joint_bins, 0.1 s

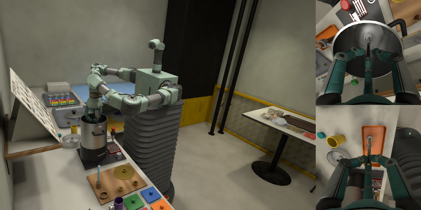R joints 90 65 -107 140 -139 94 88, 347 -281 922, 12 -2 -99, -78 61 -11, 6, tips 0 -10 146, 10 5 146, -11 6 146. L joints 87 14 -78 96 -135 125 122, 479 8 1030, 0 -2 -100, 9 100 -2, 24, tips 0 20 147, 18 -10 147, -18 -10 147. Torso joints 399. Base. Camera 909 1035 1573, -63 -69 -35, -77 63 12

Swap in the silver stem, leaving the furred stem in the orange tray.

127 119 126 126 126 127 136 0 128 128 128 128 128 128 129 128 128 133 133 128 127 132 130 122 44 128 128 128 128 128 128 128 128 128 128 128 128 128
